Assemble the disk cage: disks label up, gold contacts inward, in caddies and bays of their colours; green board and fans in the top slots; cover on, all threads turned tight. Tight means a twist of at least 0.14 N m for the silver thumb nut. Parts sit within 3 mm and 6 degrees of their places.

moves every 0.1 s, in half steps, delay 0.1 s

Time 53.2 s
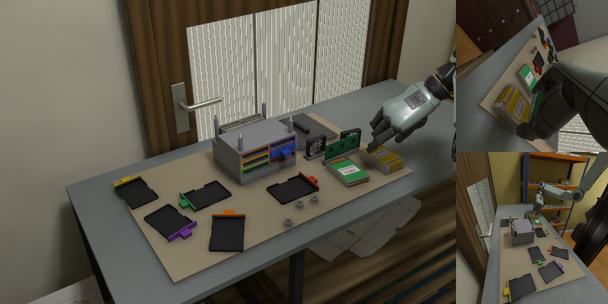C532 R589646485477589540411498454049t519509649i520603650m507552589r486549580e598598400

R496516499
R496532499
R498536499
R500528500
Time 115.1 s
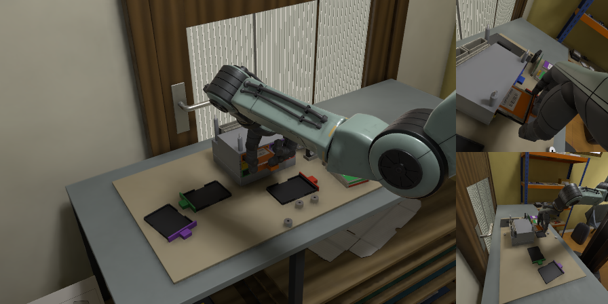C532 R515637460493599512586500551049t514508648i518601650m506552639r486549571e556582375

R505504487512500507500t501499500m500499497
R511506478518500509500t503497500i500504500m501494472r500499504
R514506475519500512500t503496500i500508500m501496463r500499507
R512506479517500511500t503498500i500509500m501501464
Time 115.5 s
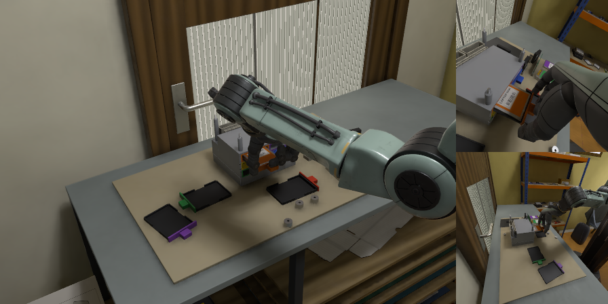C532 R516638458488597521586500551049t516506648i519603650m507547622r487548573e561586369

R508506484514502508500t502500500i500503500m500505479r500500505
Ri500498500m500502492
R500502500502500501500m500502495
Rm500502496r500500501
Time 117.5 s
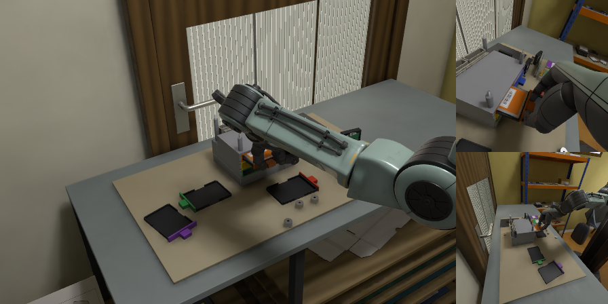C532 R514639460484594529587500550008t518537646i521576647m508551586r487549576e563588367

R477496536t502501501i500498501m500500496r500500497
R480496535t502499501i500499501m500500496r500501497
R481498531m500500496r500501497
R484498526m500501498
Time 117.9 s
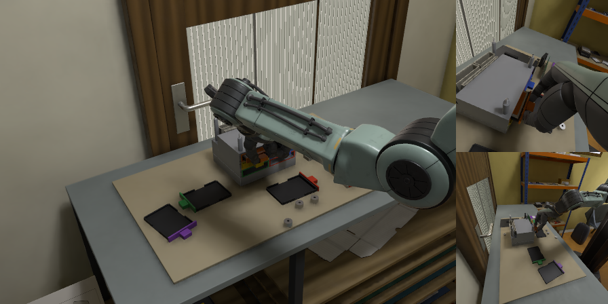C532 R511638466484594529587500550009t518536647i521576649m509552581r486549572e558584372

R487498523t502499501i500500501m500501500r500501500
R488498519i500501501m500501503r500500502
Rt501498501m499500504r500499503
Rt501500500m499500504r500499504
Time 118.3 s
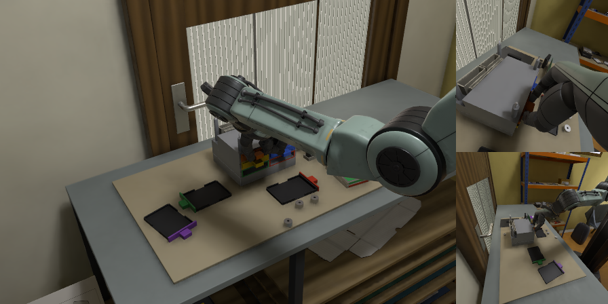C532 R509638469484594529587500550011t518535648i521576650m509553581r487550572e556581375

Rt501496500i499503500m500500504
Rt501490501i499511500r500500503
R497498507m500500503
R506496496t502489501i499514501r500500502
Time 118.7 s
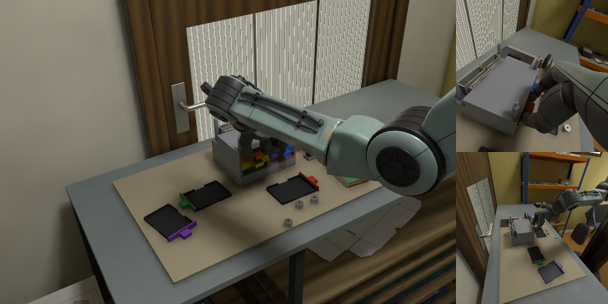C532 R509638469484594529587500550016t518530648i520579649m508553585r487549576e556581375

R519492484500494500500t502486500i499517501m500500503r500499503
R536494484496478499500t501484500i500517500m500500503r500499503
R550494493495462496500t500487500m500500503
R557492503494450493500i500507500
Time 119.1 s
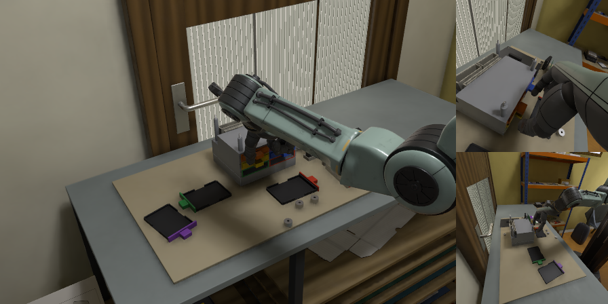C532 R514637467481595525580500559043t519514649i519599650m508552589r487548579e561586371

R557494509494444493500
R551498511495444492500
R546500509495444490500
R542498508495444490500
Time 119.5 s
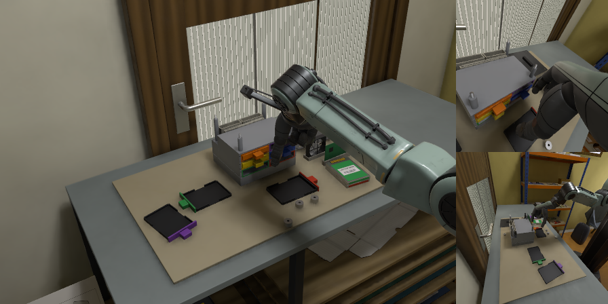C532 R525636468479597512549500587050t520509649i519604650m508552590r487548579e576594365

R541500505497444490500
R539502504498444489500
R535504505500446489500
R531504503500446489500
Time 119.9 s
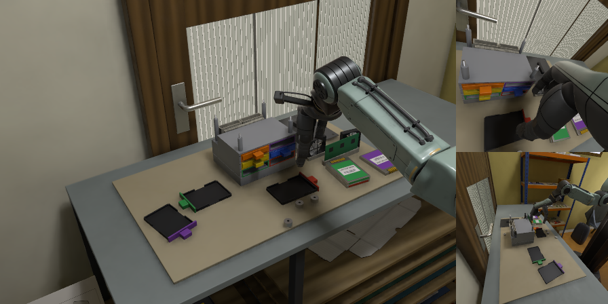C532 R534636469484599502509499600050t520509649i519604650m508552590r487548579e584596362

R528506500502444488500
R525506501504442489500
R523508500504442489500
R523508500504442489500
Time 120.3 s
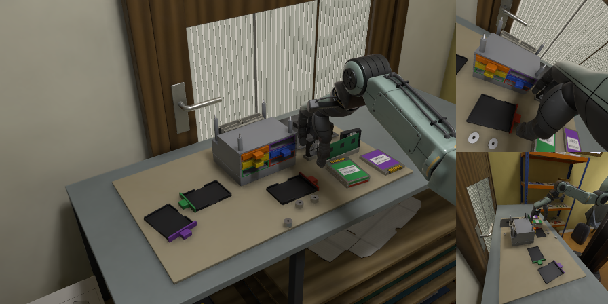C532 R541638469493600499466499594050t520509649i519604650m508552590r487548579e589597363

R523510500505442491500
R523510500507442492500
R525512501508442490500
R527512502509440493500
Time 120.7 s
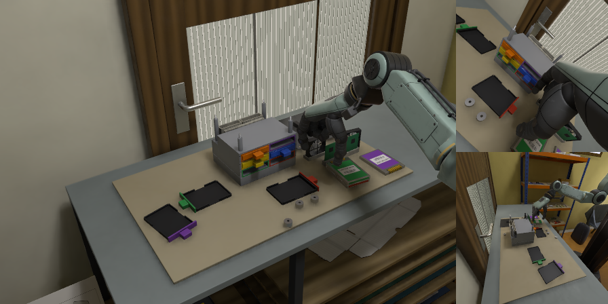C532 R546640469500600503429498570050t520509649i519604650m508552590r487548579e592596367

R529512503509440493500
R531514503511440494500
R532516506510438495500
R536518507511436498500
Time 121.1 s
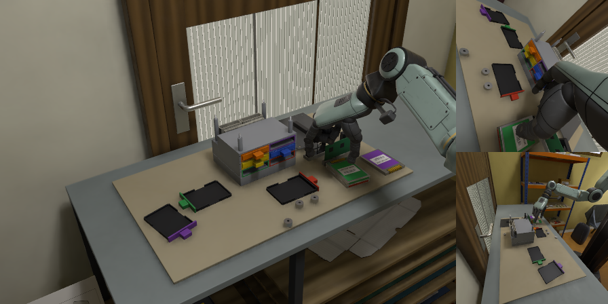C532 R552643470502599511405498531050t520509649i519604650m508552590r487548579e594593373

R538516513513436499500
R538516513511440500500
R534514511508446501500
R531512510508454501500
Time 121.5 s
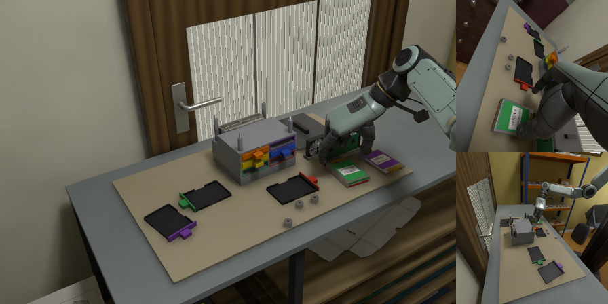C532 R560646473495598520401498485050t520509649i519604650m508552590r487548579e597588384

R522510509506468500500
R513506505504480500500
hold
R500500500500498500500
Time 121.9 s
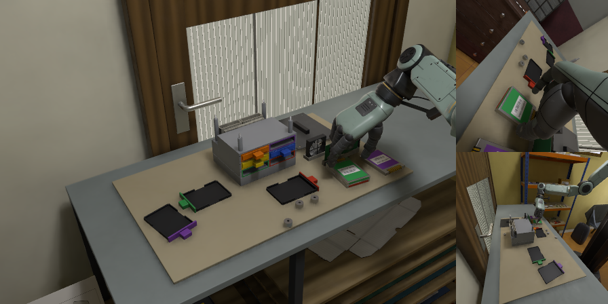C532 R564648474489597522407498463050t520509649i519604650m508552590r487548579e599583392

hold
hold
R500516500
R499530497
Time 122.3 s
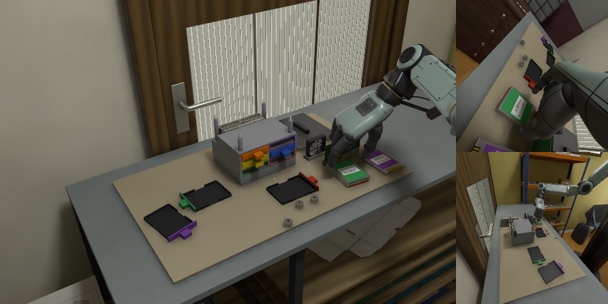C532 R564649474489597522407498463050t520509649i519604650m508552590r487548579e599583392

R497532497
R498526499
R500516500
hold
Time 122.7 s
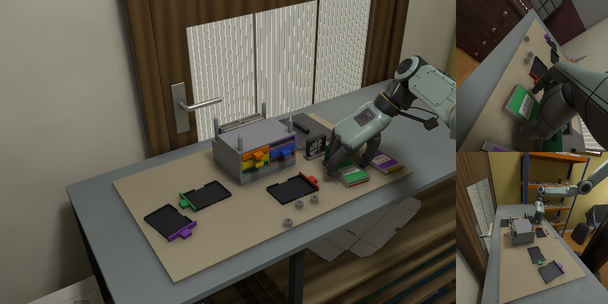C532 R564655474489597522407498463050t520509649i519604650m508552590r487548579e599582393

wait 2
Rt500503500i500499500
Rt500506500i500496500
Rt500506500
Rt500505500i500496500
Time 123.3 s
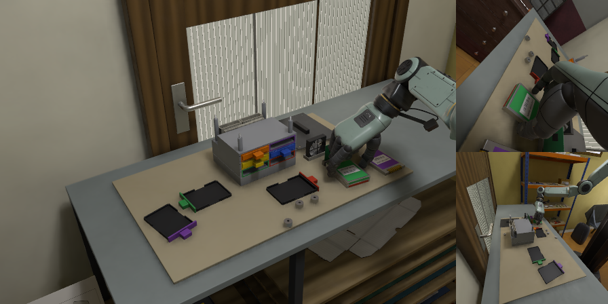C532 R564655474489597522407498463045t520512649i519601650m508552590r487548579e599582393

Rt500504500i500495500
Rt500504500
Rt500499500i500500499
Rt500506500i500494500m500500499r500500499
Rt500513499i501487499m500500496r500500497
Rt501519497i502481498r500500496
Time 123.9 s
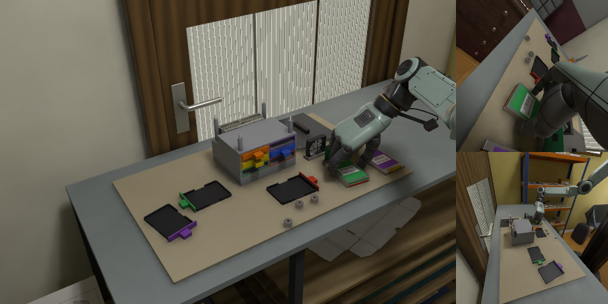C532 R564655474489597522407498463040t519516649i519597650m508552589r487548579e599582393

Rm500500496
Rt501520497i502480498m500500496r500500497
Ri502481498m500500496r500500497
Rm500500496r500500497
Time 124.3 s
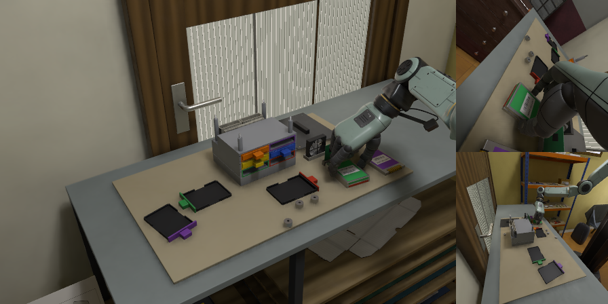C532 R564655474489597522407498463038t519517648i519596650m508552584r487548575e599582393

Rm500500496r500501497
R500496500m500500496r500501497
R496482499500502500500
R490466494500506500500m500501497r500501497
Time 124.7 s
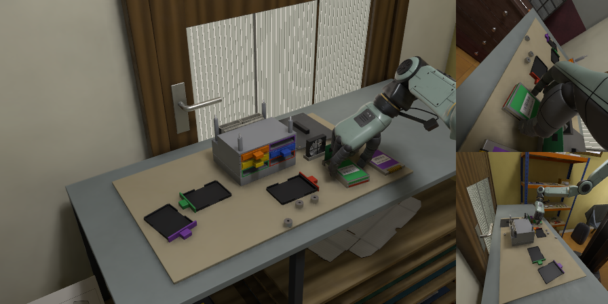C532 R564655474489597522407498463038t519517648i519596650m508553579r487549571e599582393

R463468479498518499500
R435476464497530501500
R409484452497540501500t502520497m500501499r500502499
R391488443499548504500
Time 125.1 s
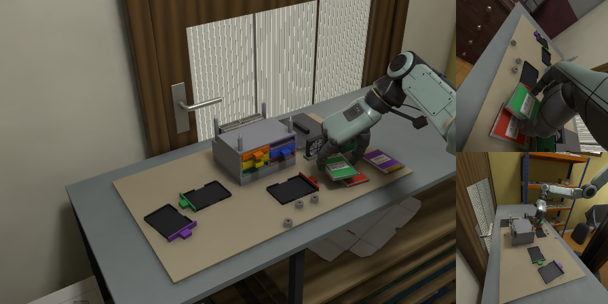C532 R554648469493597522402498480038t519517648i519596650m508554576r487550568e596588384

R388492440499550504500
R394494442499548504500
R399494446500544504500
R404498450500542504500
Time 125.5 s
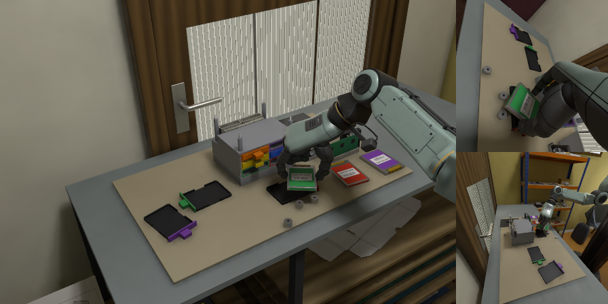C532 R530647456500598522401496516039t519517648i519596650m508554576r486552568e591596365

R408500454500540504500
R410502465500538504500
R410504478500538504500
R410506489500538504500
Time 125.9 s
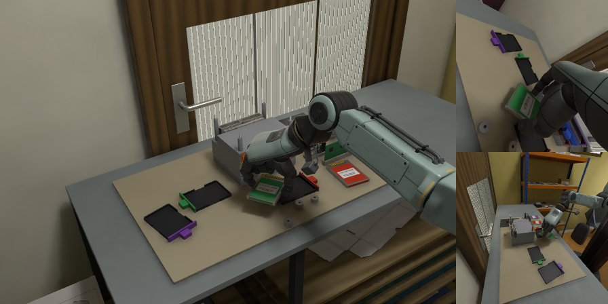C532 R510647447505598521411494545039t519517648i519596650m508554576r486552568e586598355

R411510504500540504500
R408512522501540503500
R412512533501538503500
R427512538501532503500
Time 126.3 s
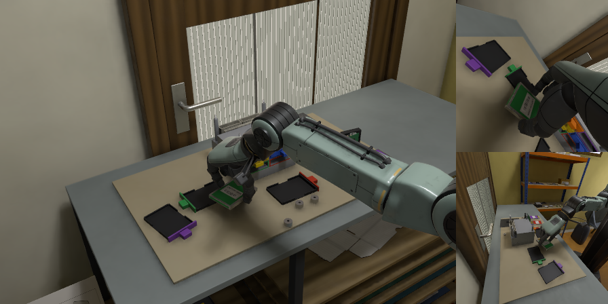C532 R490649449509598519429492570039t519517648i519596650m508554576r486552568e574595359

R441512542501528503500
R453508538501522503500
R464506533501516503500
R479506522499510502500
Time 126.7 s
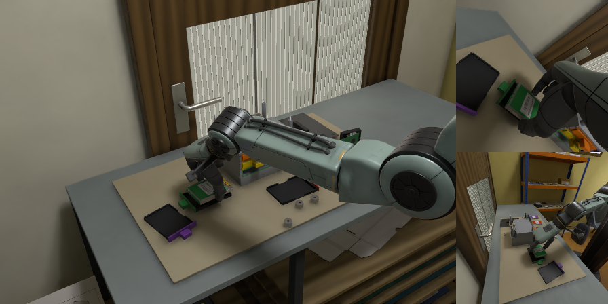C532 R478652457511598518444491582039t519517648i519596650m508554576r486552568e559586369

hold
hold
R504498501502500501500
hold
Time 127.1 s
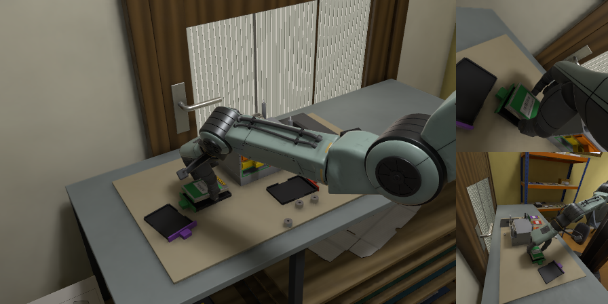C532 R476652459511598517446491584039t519517648i519596650m508554576r486552568e555582372

hold
R500504500
R503510499502502501500
R503512499
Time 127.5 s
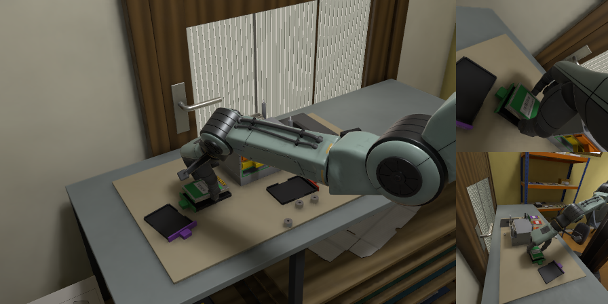C532 R476653459511598518446490584039t519517648i519596650m508554576r486552568e555582372

R503512499
R504508500
R507504498
R505500498501500498500
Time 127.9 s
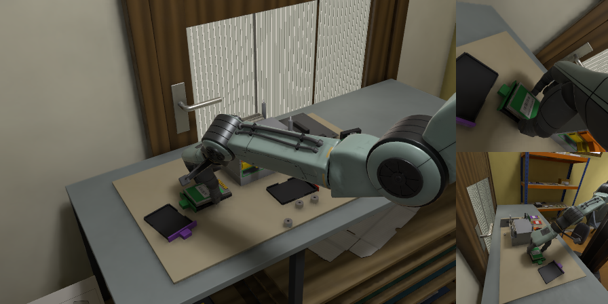C532 R477655459511598519447490584039t519517648i519596650m508554576r486552568e555582371

R503502499504500495500
R500502500505500493500
R498504499503500493500
R498506499500500494500
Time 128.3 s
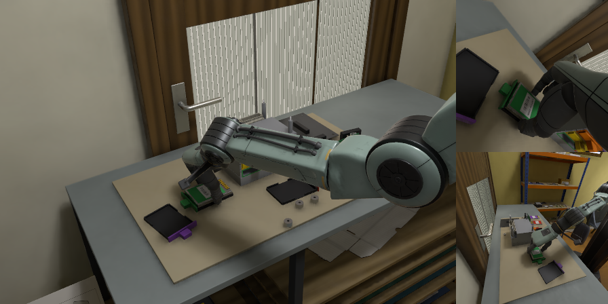C532 R478656459514597521447490584039t520517648i519596650m508554576r486552568e554582371

R500506500496500494500
R502508501493500495500
R502510501493500495500
R502508501495500496500
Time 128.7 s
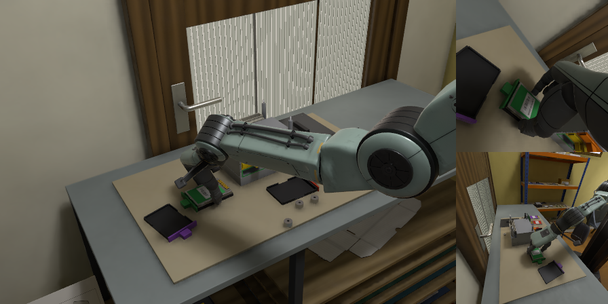C532 R477656459518597518446495584038t519518648i519597650m508554576r486552568e552580373

hold
R503506499
hold
hold
R503506497502494501500t503518498
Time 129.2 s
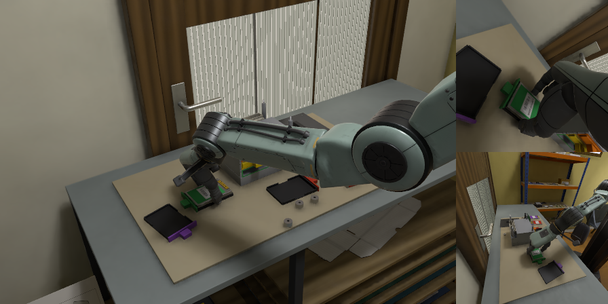C532 R477657459520597516446497584038t519518648i519597650m508554576r486552568e550578374

R506506496502486501500
R508506495500476500500
R514508492500466500500
R516508491500458500500
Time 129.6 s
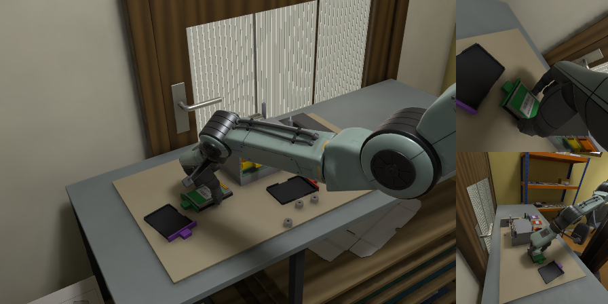C532 R478656459517597518435497576038t522518649i519597650m508554576r486552568e553580373

R519508490500456500500t498518497
R518508492500454500500
R516508493499454502500
R515508495499456502500
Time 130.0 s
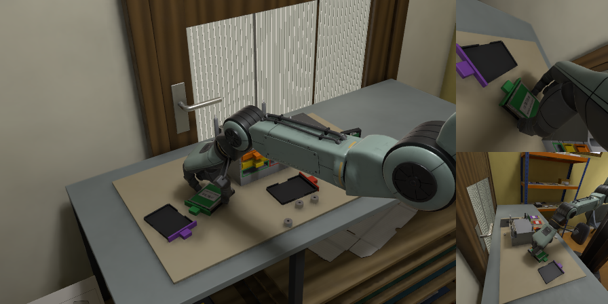C532 R480656457511597523414498551038t522519648i519597650m508554576r486552568e561585372

R517508496502454501500
R517508494502452501500t497517498i502479497
R517508494499450502500
R517508496497448501500
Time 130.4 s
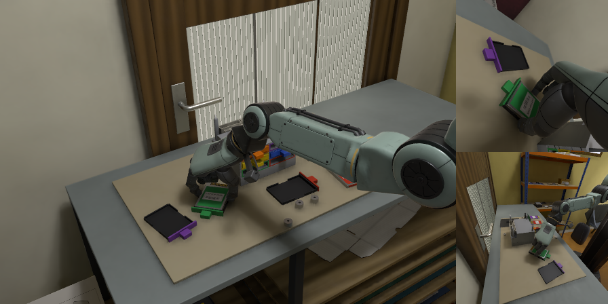C532 R482656455503597525402498519038t521519648i519598650m508554576r486552568e565586374

R517508496499448502500
R517506496499446502500
R516506498499446502500
R513506499499452502500
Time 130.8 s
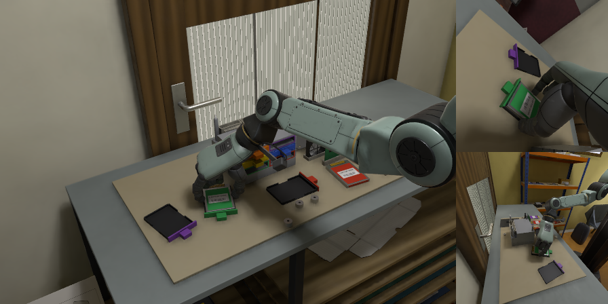C532 R484657453493597524402498480038t520519648i519597650m508554576r486552568e566583381

R511506498499460502500
R509506499499472502500
R506506502499482502500
hold
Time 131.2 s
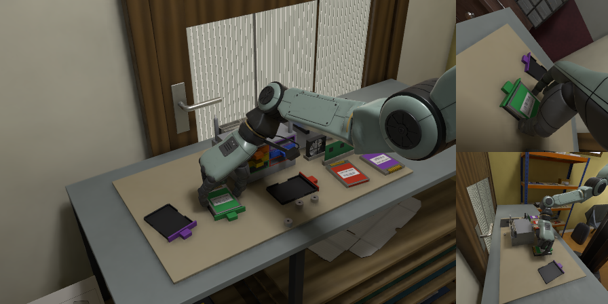C532 R486656452487597522410497456038t520519648i519597650m508554576r486552568e564577389

R503506503
hold
hold
Rt499510499i502487499
Rt500502500i500498500
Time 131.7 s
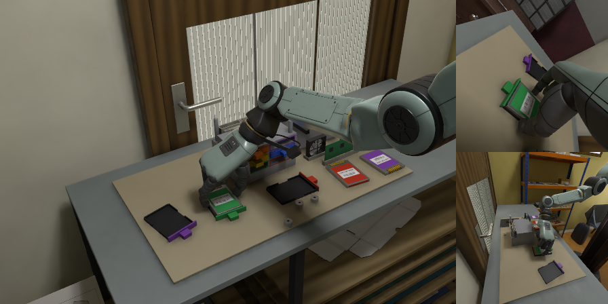C532 R486656452486597521411497454038t520519648i519597650m508554576r486552568e563576390

Rt500499500i500501500
R503502503
R501490503t500498500i500499500
R501476503497502501500t500497500i500499500
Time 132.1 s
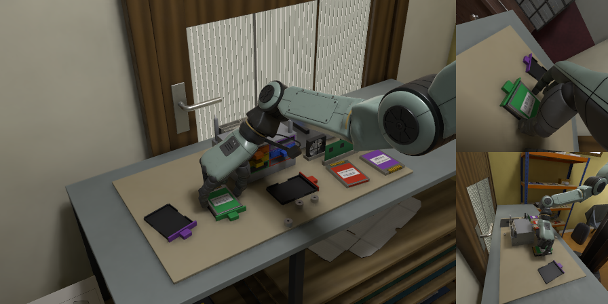C532 R486656452486597521411497454040t520518648i519600650m508554576r486552568e564576390

R500472500498516499500t500495500i500503500
R502482494496532499500t499491500i500507500m500499506r500498505
R502492490494546498500t499490500i500508500m500498509r500499506
R501496492493556497500m500498509r500499506
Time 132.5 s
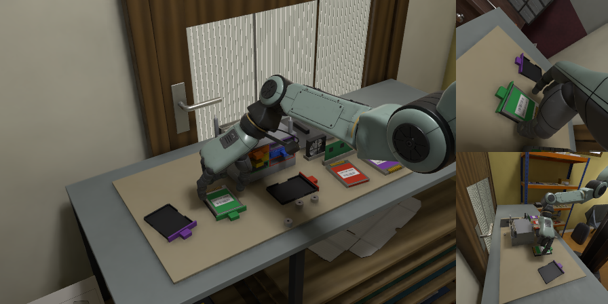C532 R487652452490597521405497470048t520511648i519604650m508553579r487551570e566580385

R500498494492558499500t500496500i500501500m500500507r500499506
R500496494493558502500m500500505r500498505
R502496494493558502500r500498505
R501496492493556502500m500500502
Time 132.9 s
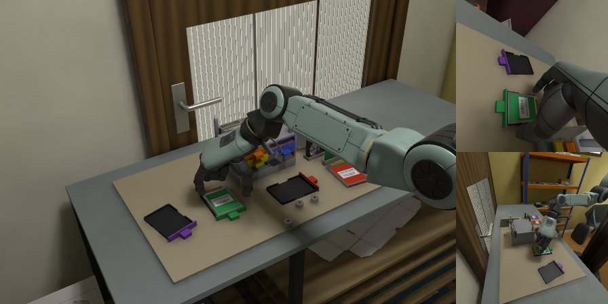C532 R487651450499599516401497514055t519506648i519607650m508552588r487549578e570588375

R502498494493556502500
R502500494493554502500
R502498494492554503500
R503498493494554504500
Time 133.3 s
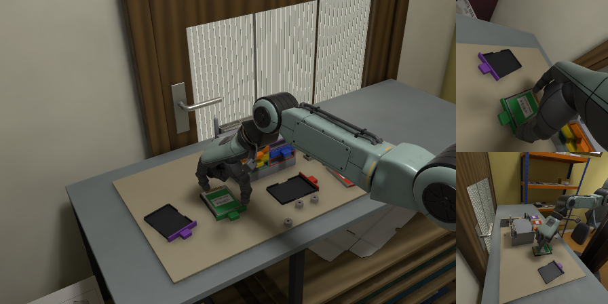C532 R488650449504599510415498553055t519505648i519607650m508552589r487548580e571591367

R503498493494554504500
R503500493494554504500
R502500494496554505500
R504500495496556505500
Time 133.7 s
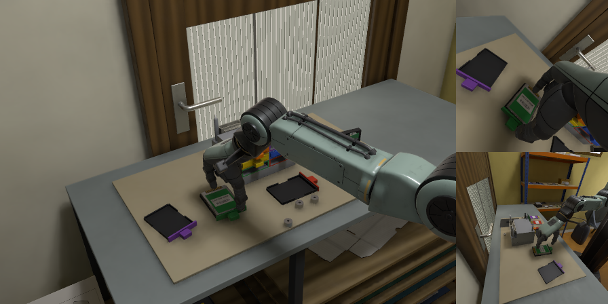C532 R489650447503600504444498583055t519505648i519607650m508552589r487548580e570592363

R505500493497558507500
R505500491497560507500
R505500491497562507500
R504500491499562508500
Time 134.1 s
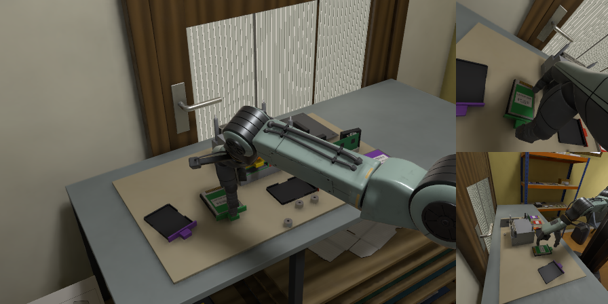C532 R490650446498600501486499599055t519505648i519607650m508552589r487548580e567592361

R504500491499564508500
R505502491501566509500
R504500491502564507500
R504502489502564507500
